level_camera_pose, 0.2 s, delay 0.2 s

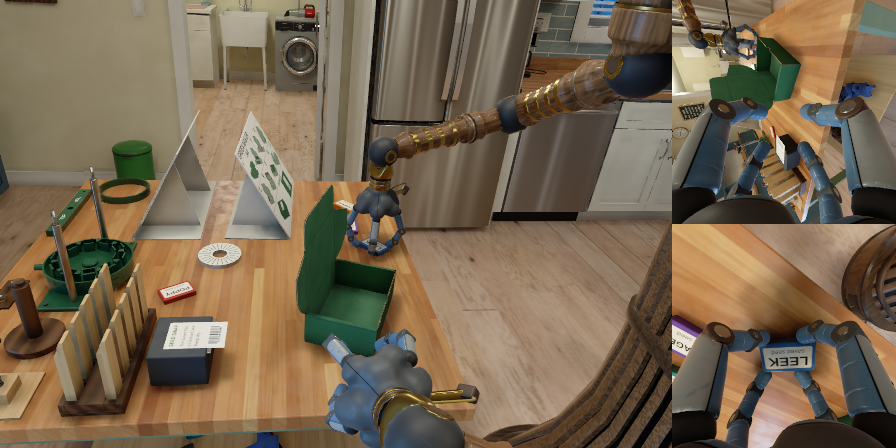R 148 731 1246, 0 100 1, -10 1 -100, 63, tips 0 -41 178, 41 -4 176, -5 42 176, -47 5 177. L 72 561 566, -13 49 86, 75 62 -23, 70, tips 0 44 178, 44 0 179, 0 -45 179, -45 0 179. Base. Camera 748, 2 48 88, 100 -5 0
R537683562500600501490501400063t500500500i500500500m500500500r500500500 L518640392487549586575562477070t500500500i500500500m500500500r500500500 B500500500

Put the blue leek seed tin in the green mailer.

R537667561492600504489503401049t500512495i487513495m511486495r520485493 L518640392487549586575562477069i499500499m500501499r501500500
